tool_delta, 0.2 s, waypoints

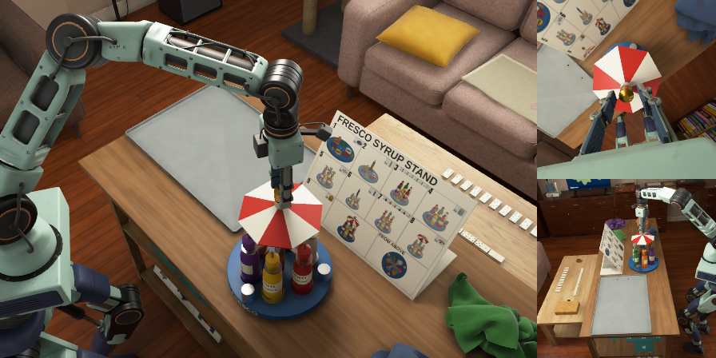R 19 850 697, 1 100 0, 29 0 -96, 47. Base. Camera 1184, -1 76 65, 100 1 0

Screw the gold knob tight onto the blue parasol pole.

R500499495499500500460
